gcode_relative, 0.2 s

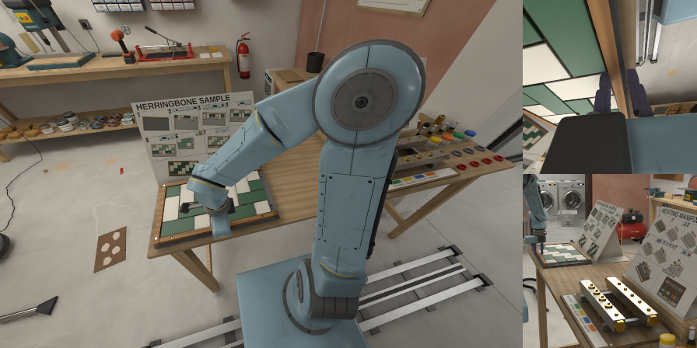R 299 213 34, 0 -1 -100, -100 0 0, 23. Base. Head -15 47. Camera 17 165 533, 66 -17 -73, -25 -97 0

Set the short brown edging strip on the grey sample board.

G91 G1 X2.1 Y-1.6 Z14.5
